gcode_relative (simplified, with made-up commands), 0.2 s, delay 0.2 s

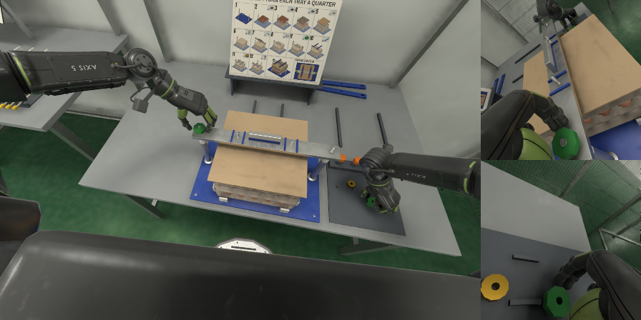R 357 -452 742, 0 0 -100, -56 -83 0, 51, tips 15 14 124, 24 80 125, 7 80 125, -10 40 66, -21 39 60. L 468 178 950, 0 0 -100, -9 100 0, 45, tips 15 -17 124, 24 -77 126, 6 -77 125, -10 -40 66, -22 -39 60. Base. Camera 90 6 1412, 50 5 -86, 10 -99 0

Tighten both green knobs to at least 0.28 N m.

T1 G91 G1 X0.0 Y0.0 Z0.0 A0.0 B0.0 C0.0 S32.9
T1 M100 (thumb) 0.0 -5.1 0.1
T1 M100 (index) 0.1 5.6 0.1
T1 M100 (middle) 0.3 5.3 0.1
